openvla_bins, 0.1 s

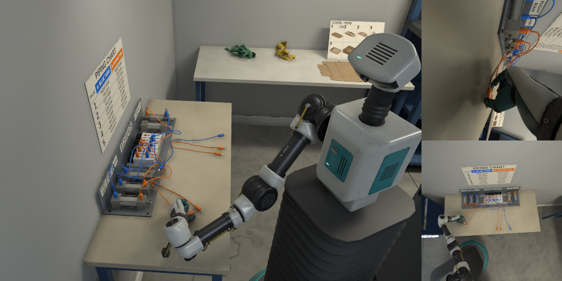R -84 283 1250, 54 13 83, -72 -44 54, 14, tips 14 26 124, 15 67 125, 7 44 74, -10 40 66, -21 38 59. Base. Camera 1864, 2 -79 -61

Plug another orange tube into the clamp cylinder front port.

128 127 128 128 128 128 23 128 133 128 128 125 128 128 128 128 128 128 128 128 128 128 128 128 128
